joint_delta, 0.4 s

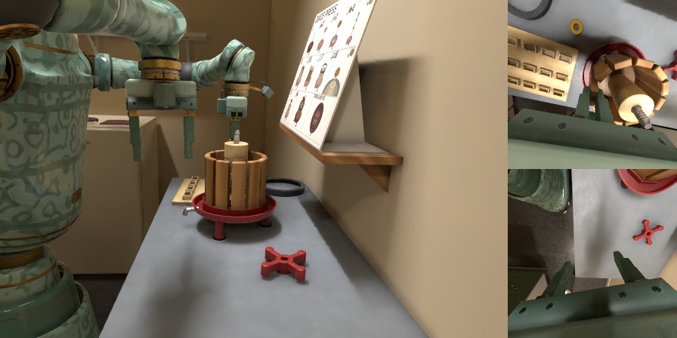R joints 124 53 -98 131 -117 116 -70, 394 -227 230, 4 -12 -99, 95 30 0, 76. L joints 100 20 -79 89 131 -124 -67, 530 67 195, 0 -1 -100, 3 -100 1, 11. Torso joints 244. Base. Camera 485 -851 362, 10 96 -24, 99 -10 4

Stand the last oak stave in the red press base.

L487497500500483507496489 B500500500
